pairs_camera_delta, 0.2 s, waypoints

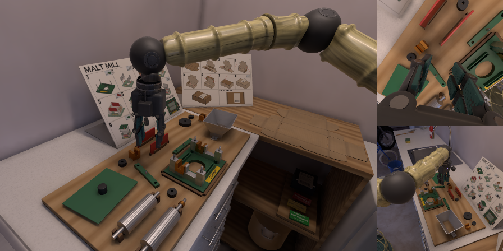R -114 36 589, -8 87 49, 99 12 -4, 44. Base. Camera 1363, 9 -86 -50

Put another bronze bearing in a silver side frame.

position x=-23 y=-3 z=+12 rotation rx=-1.0 ry=+13.7 rz=+8.2 | base forward=+0 left=+0 turn_left=+0.0
